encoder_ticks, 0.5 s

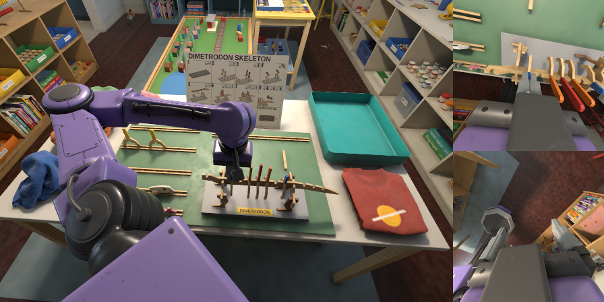R joints 152 6 -53 80 47 -94 -27, 415 -570 378, 0 0 -100, 0 -100 0, 94. L joints 112 88 66 139 -58 -106 127, 343 295 160, 1 1 -100, 67 -74 0, 5. Torso joints 723. Base. Head 47 50. Camera 100 55 675, 43 47 -77, 74 -68 0
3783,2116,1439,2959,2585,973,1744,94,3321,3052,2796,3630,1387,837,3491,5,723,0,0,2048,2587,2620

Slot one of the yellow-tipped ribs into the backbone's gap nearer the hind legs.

3784,2116,1439,2959,2585,972,1744,94,3369,3070,2831,3625,1498,744,3489,20,723,0,0,2048,2586,2620
